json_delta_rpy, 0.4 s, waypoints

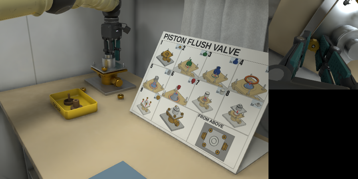R 902 280 110, -1 0 -100, -94 -35 0, 22. Camera 332 -757 437, 51 77 -38, 83 -55 0

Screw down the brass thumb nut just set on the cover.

{"arm": {"position": {"x": 1.0, "y": 1.3, "z": -0.3}, "rotation": {"roll": 0.0, "pitch": 0.0, "yaw": 9.7}, "grip": 0.33}}
